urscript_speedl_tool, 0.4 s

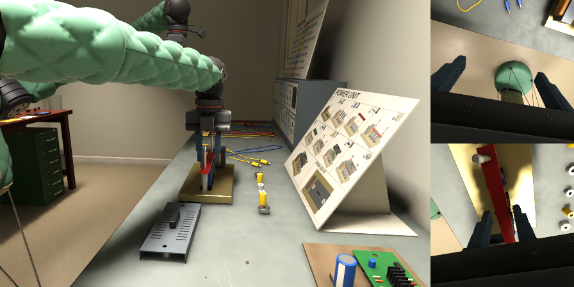R -16 214 716, 0 100 0, 100 0 -9, 34. L -128 2 1031, 0 100 0, -4 0 -100, 110. Camera 1107, 0 24 97, 100 -1 0

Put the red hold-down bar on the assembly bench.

speedl(in_tool([-0.002, 0.002, 0.001, 0.00, 0.00, 0.02]), a=5) # right
rq_move(255) # right
speedl(in_tool([0.000, 0.000, 0.000, 0.00, 0.00, 0.00]), a=5) # left
rq_move(0) # left
